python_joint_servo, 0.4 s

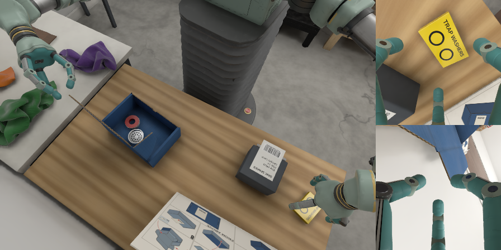R joints 70 41 -51 66 -76 76 66, 660 -171 277, 28 90 -32, -41 42 81, 40, tips 0 -28 146, 24 14 146, -24 14 146. L joints 77 74 -85 81 -122 97 54, 450 555 63, 1 0 -100, 23 97 0, 103, tips 0 59 147, 52 -30 147, -52 -30 146. Torso joints 327. Base. Camera 711 298 731, -33 -26 -90, -60 80 -1
right.servo_j([1.229, 0.711, -0.899, 1.157, -1.334, 1.334, 1.155])
right.gripper.move(0.040)
right.move_thumb(0.000, -0.028, 0.146)
right.move_index(0.024, 0.014, 0.146)
right.move_middle(-0.024, 0.014, 0.146)
left.servo_j([1.339, 1.288, -1.485, 1.411, -2.129, 1.698, 0.948])
left.gripper.move(0.103)
left.move_thumb(0.000, 0.059, 0.147)
left.move_index(0.052, -0.030, 0.147)
left.move_middle(-0.052, -0.030, 0.146)
torso.move(0.327)
base.move(0.000, 0.000, 0.000)

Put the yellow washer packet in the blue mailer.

right.move_middle(-0.025, 0.014, 0.146)
left.servo_j([1.237, 1.270, -1.479, 1.379, -2.089, 1.575, 0.986])
left.gripper.move(0.089)
left.move_thumb(0.000, 0.054, 0.147)
left.move_index(0.045, -0.025, 0.147)
left.move_middle(-0.043, -0.025, 0.146)
